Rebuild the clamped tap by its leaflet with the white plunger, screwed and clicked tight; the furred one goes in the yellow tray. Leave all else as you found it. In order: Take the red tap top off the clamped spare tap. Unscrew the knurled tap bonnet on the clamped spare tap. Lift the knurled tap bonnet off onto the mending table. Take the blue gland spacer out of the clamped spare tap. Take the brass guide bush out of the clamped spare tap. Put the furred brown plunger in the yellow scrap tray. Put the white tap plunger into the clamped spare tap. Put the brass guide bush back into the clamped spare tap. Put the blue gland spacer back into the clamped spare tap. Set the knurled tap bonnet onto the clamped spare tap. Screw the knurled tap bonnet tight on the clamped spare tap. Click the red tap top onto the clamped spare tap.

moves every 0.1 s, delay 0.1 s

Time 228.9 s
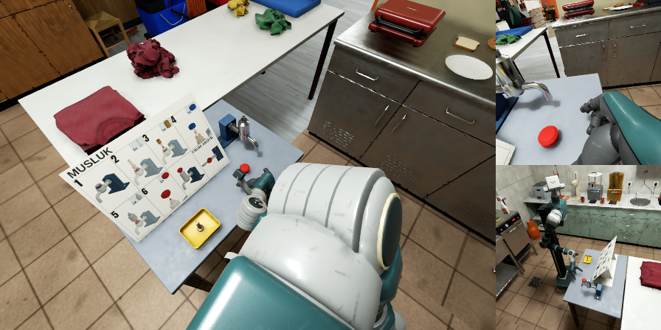C557 R507668346463571560585500552070t515488623i515602625m506544575r490540566l479539559e558623243 E443557

R496504506t500512502i500493501e502503512
R491510515t500516501i500487501e503506527
R486513521t500514500i500487500e504508539
R485514523t500511500i500490500e504507544
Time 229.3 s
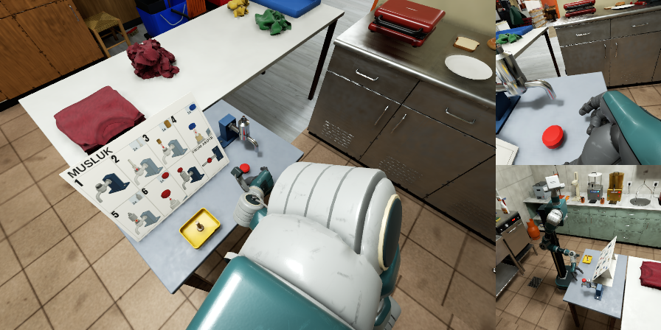C557 R504671352463571561585500552048t515503624i515590626m506544575r490540566l479539559e559625252 E443557

R487512521t500503500i500498500e504504542
R490509517t501514500i501487500m500500498r500500498l500500499e500503531
R493505510t500503500i500497500m500500499r499500500l500500501
Rt500508500i500494500l500499500
